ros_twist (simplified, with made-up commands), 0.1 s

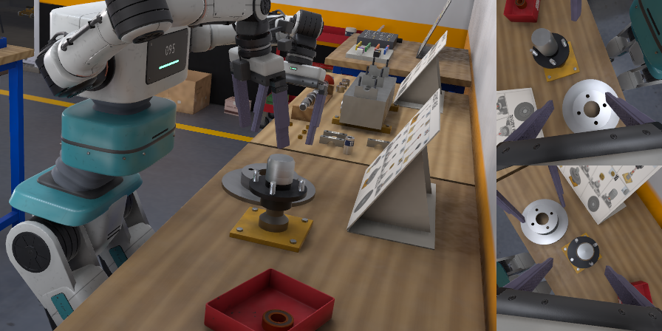R 393 -60 227, 16 18 -97, 78 -63 1, 128. L 382 149 163, -3 -29 -96, -99 13 -1, 128. Base. Camera 733 -1310 625, -26 90 -35, 94 31 10

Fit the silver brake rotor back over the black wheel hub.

right_twist: {linear: {x: -0.047, y: 0.234, z: -0.070}, angular: {x: 0.15, y: -0.07, z: 0.67}}
right_gripper: {position: 0.128}
left_twist: {linear: {x: -0.046, y: 0.200, z: -0.088}, angular: {x: -0.40, y: -0.03, z: 0.22}}
left_gripper: {position: 0.128}
cmd_vel: {linear: {x: 0.000, y: 0.000}, angular: {z: 0.00}}
